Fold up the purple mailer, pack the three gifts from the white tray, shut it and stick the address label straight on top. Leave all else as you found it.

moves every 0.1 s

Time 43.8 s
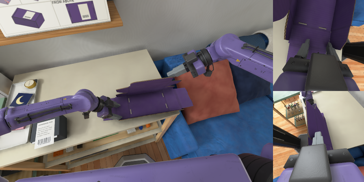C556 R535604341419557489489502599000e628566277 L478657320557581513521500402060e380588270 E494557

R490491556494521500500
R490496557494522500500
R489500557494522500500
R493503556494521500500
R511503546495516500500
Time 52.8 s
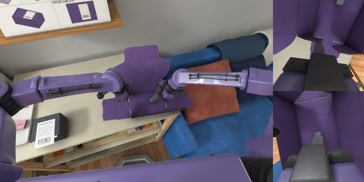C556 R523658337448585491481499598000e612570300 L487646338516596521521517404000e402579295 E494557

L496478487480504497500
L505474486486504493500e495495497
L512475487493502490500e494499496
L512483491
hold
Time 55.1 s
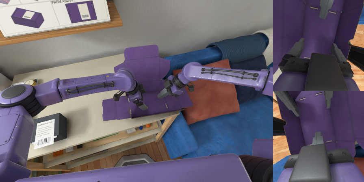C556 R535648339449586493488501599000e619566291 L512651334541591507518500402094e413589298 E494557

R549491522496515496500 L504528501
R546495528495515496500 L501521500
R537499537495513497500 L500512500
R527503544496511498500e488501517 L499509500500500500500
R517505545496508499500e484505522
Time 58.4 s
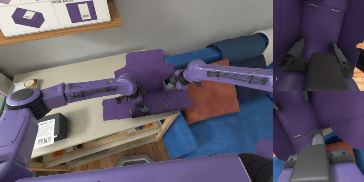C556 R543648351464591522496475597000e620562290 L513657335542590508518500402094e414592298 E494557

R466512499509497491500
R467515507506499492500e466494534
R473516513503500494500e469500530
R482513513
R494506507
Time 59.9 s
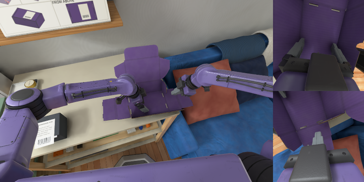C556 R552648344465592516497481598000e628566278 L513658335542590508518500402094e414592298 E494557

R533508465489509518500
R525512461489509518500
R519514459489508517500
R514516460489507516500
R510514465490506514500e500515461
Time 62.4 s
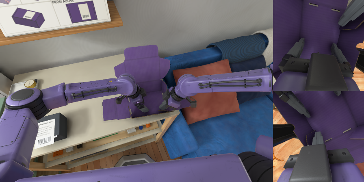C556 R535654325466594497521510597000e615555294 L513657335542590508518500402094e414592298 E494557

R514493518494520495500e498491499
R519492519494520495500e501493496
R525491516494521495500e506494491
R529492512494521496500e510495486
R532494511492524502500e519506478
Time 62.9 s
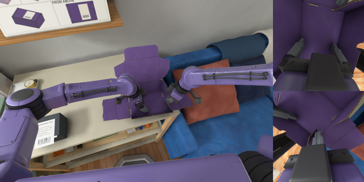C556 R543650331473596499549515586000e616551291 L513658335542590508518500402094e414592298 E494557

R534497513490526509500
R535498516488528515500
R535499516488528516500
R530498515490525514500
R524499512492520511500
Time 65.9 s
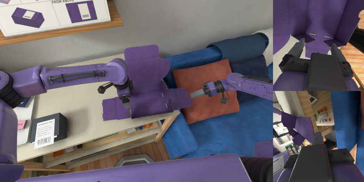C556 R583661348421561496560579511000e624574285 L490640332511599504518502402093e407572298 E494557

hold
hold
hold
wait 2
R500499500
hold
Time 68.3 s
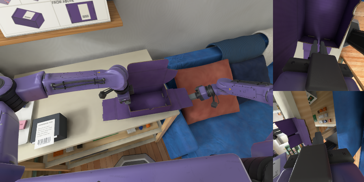C556 R573670346421561496560579511000e621576289 L490646330514599507518504402012e406576297 E494557

R491487499 L501508499
R496474500 L502508500
R498464501500501503500 L504508500
R498460501500502506500 L506507501
R497460501502505510500 L507508501
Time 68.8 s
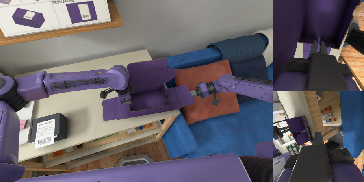C556 R570658345419559497558581510000e625572284 L492646331514599507518504402012e407576298 E494557

R496462501503507511500 L507508501
R495468500504507507500 L505509501
R494474500503506502500 L504509500
R495485500502504500500 L503509500
R497494501
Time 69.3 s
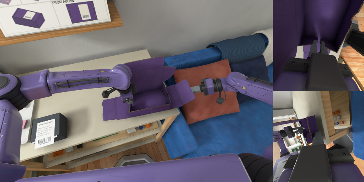C556 R568644345415551509552585509000e631571271 L494645331514599507518504402015e409576299 E494557

hold
hold
hold
R499500501500500500540
R500500501500500500540
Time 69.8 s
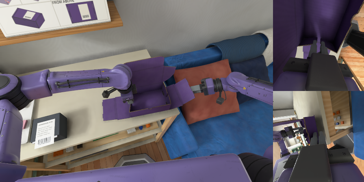C556 R568644345415551509552585509024e631572271 L494645331514599507518504402015e409576299 E494557

R500500501500500500540
R500501501500500500512
R498500501
R490497502501501498500
R481492504502502496500
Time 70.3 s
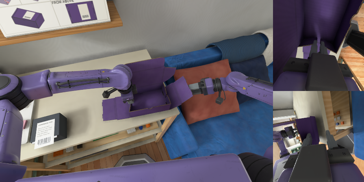C556 R566643345415552510553584510050e631572270 L494646331514599507518504402012e409576299 E494557

R470488506503503494500
R463486506503504493500
R459490503504505494500
R460496500505506495500
R464503499506507495500 L497507499499500501500
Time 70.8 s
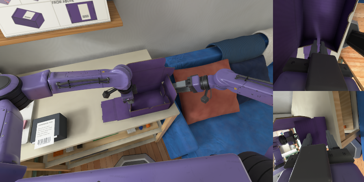C556 R551639346421559518561578511050e631569270 L494646331514599507518504402012e409576298 E494557

R468506499507507493500 L496507498
R475509500509507489500 L494507498
R482509501510506485500 L493507498
R488508501510505484500e476447530 L493507498
R493507501508504484500 L494507499
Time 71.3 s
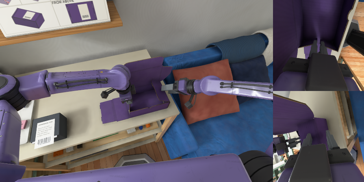C556 R540642346436568536576563515050e626558278 L492646331513599507518504402012e407576298 E494557

R496506501507504485500 L495507499
R499506502507503483500
R500507502507503481500e394432538
R500509502507502479500e390452527 L497507500
R501511502508502478500e389470518
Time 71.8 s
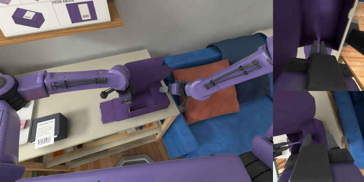C556 R540643346455576547589542516051e588525296 L492646331514599507518504402012e407576298 E494557

R501513502508501477500
R501515503509501477500
R502518503508501479500
R504521504507501482500e428520502
R505522505505501486500e455522505
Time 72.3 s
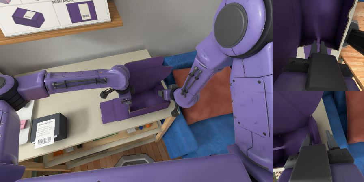C556 R541650346483579559598508518051e545524298 L492646330514599506518504402012e407576298 E494557

R505520505503500490500e476519508
R504514504501500494500e489513506
R502508502e495506503
Re498502501
R500502501500500499500
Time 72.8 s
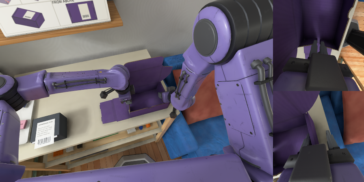C556 R541654347488579560598501518051e539529300 L491646330514599506518504402012e407576298 E494557

hold
hold
R501501502500500499460e504500501
R502501502500500500460e508499502
R503501502500501500460e512499503
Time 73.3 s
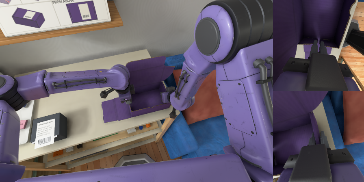C556 R541654347488579560598501519017e540529301 L492645331514599506518504402011e407576298 E494557

R507500503500501500482e512499503
R508500504e508498502
R509500505e503499501
R508500504e500499500
Re498499499
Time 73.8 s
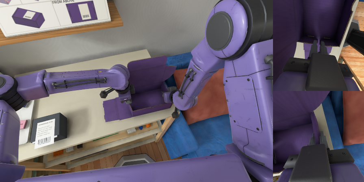C556 R543654347486579560598501521013e545528302 L491645331513599507518504402013e407576298 E494557

R503500503
R500501503
hold
hold
hold
R501502503
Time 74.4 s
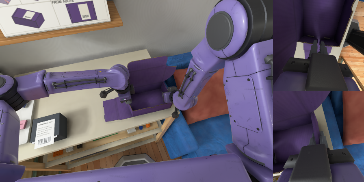C556 R543654347486579560598501521013e545528302 L491645331513599506518504402012e407576298 E494557

hold
R504501504
R506500504
hold
R506500504
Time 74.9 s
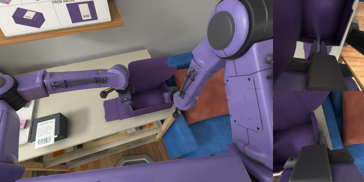C556 R543654347486579560598501521013e546528302 L491645331514599507518504402013e407576298 E494557

R503501503
R500501503
R499501503
hold
R499501503
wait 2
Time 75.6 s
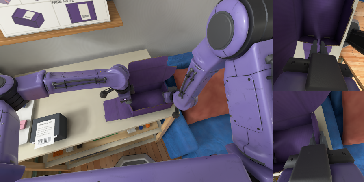C556 R543654347486579560598501521013e545528302 L491645331513599506518504402013e407576298 E494557

R498506502500504499508
R497511502
R497513502500503499508e493511506
R496515502500502500508e497513508 L499507499
R495514502501502500508e494512507 L497497499e497500498
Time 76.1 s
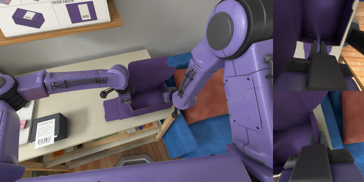C556 R543656347488580558598501520016e546529303 L491646331513599507518504402013e407576298 E494557

R495512503e490512506 L495486498498499499500e493495496
Re488512505 L491481498497492495500e484494491
L487481499495484491500e476496486
L484490498492477487500
R497510504 L484496499490474484500
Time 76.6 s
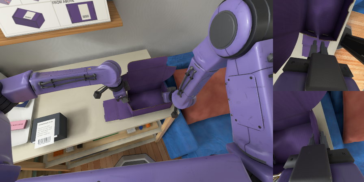C556 R543656347488581557598501519015e547529304 L487639329522598504535496406014e399575293 E494557

L484502498489473483500
L484502499490472483500
L484502499490472484500e470511470
L484502500490472484500e473512469
L484502500490473484500
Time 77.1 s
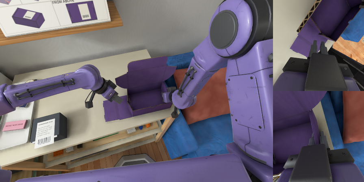C556 R543656347488581557598501519015e547529303 L480639328543590504565472429014e385579280 E494557

L483502501490473484500
L483502501490473483500
L483502501490472483500
L482502501490472483500
L481502502490472484500
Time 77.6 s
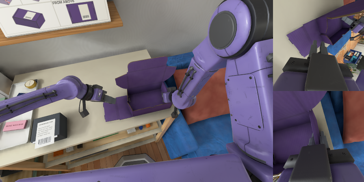C556 R543656347488581557598501519015e547529304 L472639327563576517577442472014e375581265 E494557

L478503501490473484500
L473504500490474484500
L462510498492478487500
L454514496494484490500
L453516495497491495500
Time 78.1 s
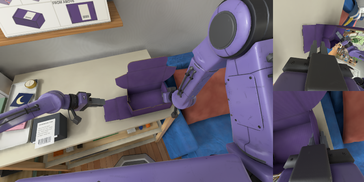C556 R543656347488581557598501519015e547529304 L457642326570564533565425508014e369580247 E494557

L461514496
L476509498
hold
hold
hold
hold
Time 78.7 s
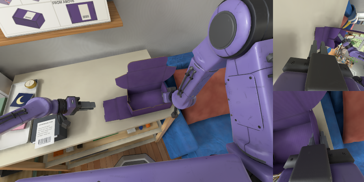C556 R543656347488581557598501519015e547529304 L447645324570563534563424511014e368578239 E494557

hold
L500502503
hold
hold
hold
R499505503504498500500
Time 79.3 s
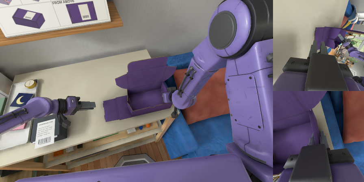C556 R543656347488581557598501519015e547529304 L447646324570563534564424511014e368578240 E494557

R500501501505495500500
R500499501505494500500
R501498501504496500500 L500500501
hold
hold
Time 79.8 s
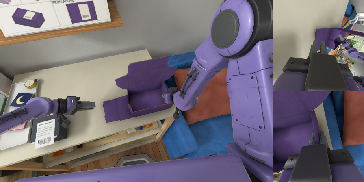C556 R543655346485579559597500524015e547528302 L447646324570563534564424511014e368578239 E494557

hold
hold
R500501501501500500490
hold
hold
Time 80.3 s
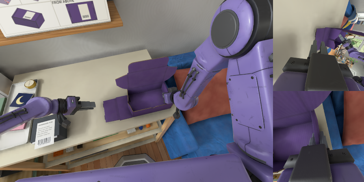C556 R543655346485579559597500524013e547528302 L447646324570563534564424511014e368578239 E494557

R500501501501500500493
R500501501501500500494
R500501501501500500494
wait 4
R500505501501500501507
R500510502
R500513502
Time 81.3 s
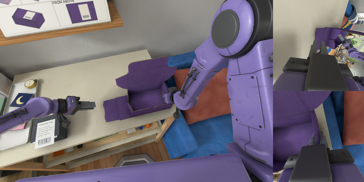C556 R543656347485580558597500525013e548529303 L447646324570563534563424511014e368578239 E494557

R500514502502500501507
hold
hold
L501500503499500500500
hold
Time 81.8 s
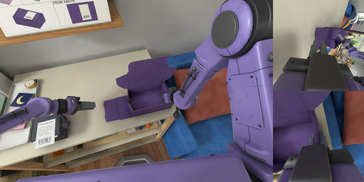C556 R544656347485581557597500524014e549529304 L447646324570563534563423511014e368578240 E494557

R500511502503500501507
R500511502
hold
R500510502503500502490 L502501501500500500536
R501505501500500506500 L504501500500498500500
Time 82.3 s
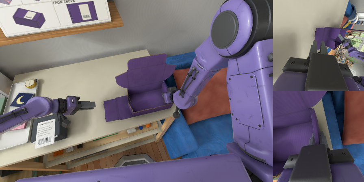C556 R543656347485581557597500525014e549529304 L447646324570563534563423511014e368578240 E494557

R502501500497500511500 L506501498500496500500
R503500501496500517500 L507500496500495500500
R504499501495500519500 L508500495500495500500
R503499501496500518500 L512501498500496500500
R503499500497500514500 L518504502e502508511
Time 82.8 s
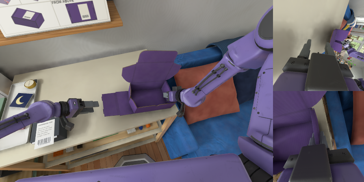C556 R544656347467579552594524524013e575530305 L450646322567563539562423516050e368578238 E494557

R501500500498500509500 L525507506
R500500501499500503500 L529510507
R498500501501500495500 L532510509
R497500500503500487500 L532509508
R496500499505500482500 L523504507
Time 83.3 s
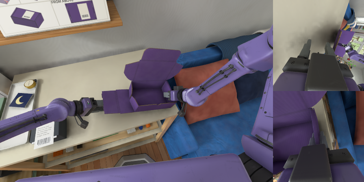C556 R544656347464578551593527524013e575530304 L461649325567563539562423516050e370583250 E494557

R497500499505500481500 L513499504
R498502498505500484500 L506495503501499500500
R499503498504500488500 L506494503
R500503499503500492500 L506493504501499500500
L506493504501499500500
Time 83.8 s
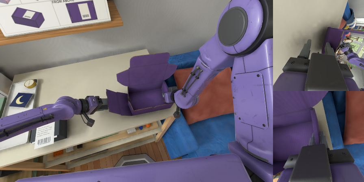C556 R543656346483581556597503524013e550528303 L468648327567562540562423516050e372584254 E494557

L506494504
L506494503501499500500
L506494504
L508493505501498500500
L520489510502497500500
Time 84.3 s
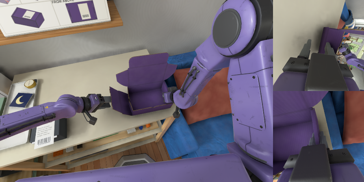C556 R543656346485581556597501523013e548528303 L470645329566562542562423515050e372584256 E494557

L533485514503496500500e513516523
R500503499501498500500 L541486516504495500500
L541491516505493501500
L536498514506492504500
L530501512505491509500
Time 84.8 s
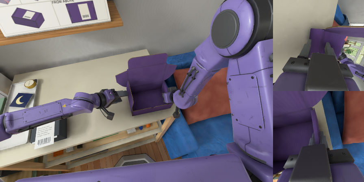C556 R543656346486582556597501524013e548528302 L487640335561560551562423516050e380593268 E494557

L520504509504492514500
L514505507503493518500
L509507505502494521500
L506508504501495522500
L503509503500496523500
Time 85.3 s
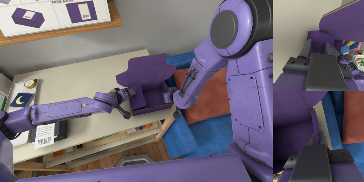C556 R544656346487582556597500523013e547528302 L493642338540569560577439519050e392598281 E494557

L501510501499497523500e531500526
L500509501499498524500e532500524
L500509500499498524500e533501522
L500510500499498524500
L499512500499498523500
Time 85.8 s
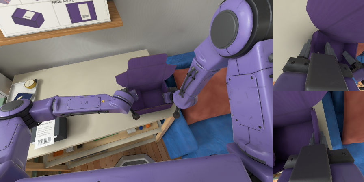C556 R543656346486582556597500524013e547528302 L494645339507579561593473524050e407598292 E494557

L497517500499499521500
L495520501499500518500
L494522501499500513500
L494519501499500509500
L496513500499499505500
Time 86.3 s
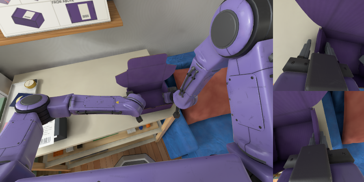C556 R543656346486582556597500524013e547528302 L492653339487579560597497525050e417599296 E494557

L497506500499500503500
L499502500
hold
hold
L499501501500500500460
